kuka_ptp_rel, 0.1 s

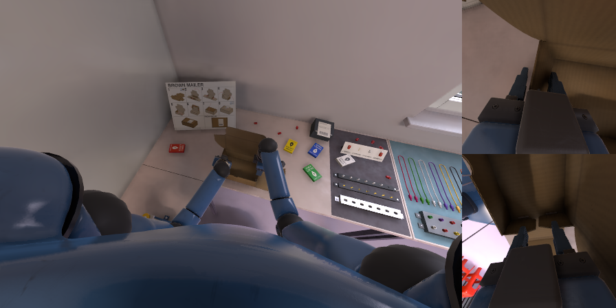R joints -18 12 90 0 -101 -66, 486 -82 81, 0 0 -100, 100 -10 0, 50. L joints -20 -4 92 -26 -55 19, 527 137 44, 63 15 -76, -8 -96 -26, 44. Torso joints 712. Base. Camera 94 11 872, 50 8 -86, 17 -99 0

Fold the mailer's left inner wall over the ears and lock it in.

L: GRIP(22.3)
